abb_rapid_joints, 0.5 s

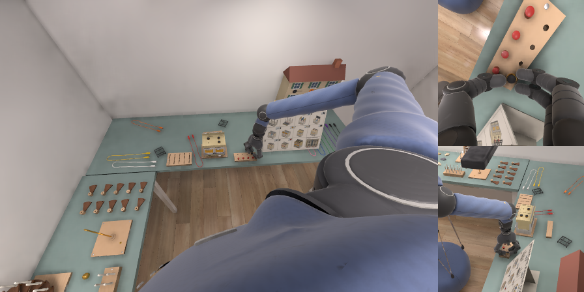R joints 68 70 -108 101 -53 -14 115, 557 -555 21, 0 0 -100, 100 5 0, 16, tips 0 -20 159, 15 18 160, -15 18 160. Torso joints 927. Base. Camera 121 -47 934, 53 -29 -79, -49 -87 0
MoveAbsJ [68.5,70.1,-108.3,101.1,-52.9,-14.2,114.6], vmax, fine, tool0;
g_MoveTo 16.2;
Set_thumb [0.0,-20.4,158.9];
Set_index [15.2,18.4,159.9];
Set_middle [-15.2,18.2,160.4];
Set_torso [926.5];
Set_base [0.0,0.0,0.0];

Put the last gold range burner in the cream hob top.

g_MoveTo 3.8;
Set_thumb [0.0,-16.9,158.2];
Set_index [15.2,9.2,159.9];
Set_middle [-15.2,12.9,159.5];
